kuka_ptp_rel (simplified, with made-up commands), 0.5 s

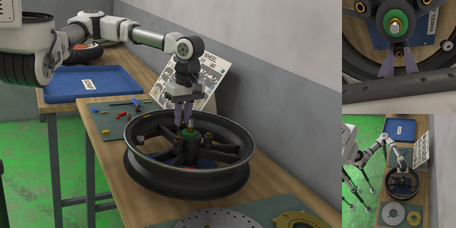R joints -61 96 89 120 84 88 24, 660 7 128, 0 0 -100, -99 -13 0, 22. Torso joints 649. Base. Camera 249 -801 541, 38 83 -40, 92 -38 8

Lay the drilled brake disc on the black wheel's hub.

PTP_REL {A1 -0.17, A2 3.00, A3 -4.89, A4 -1.00, A5 -5.02, A6 2.85, A7 0.56}
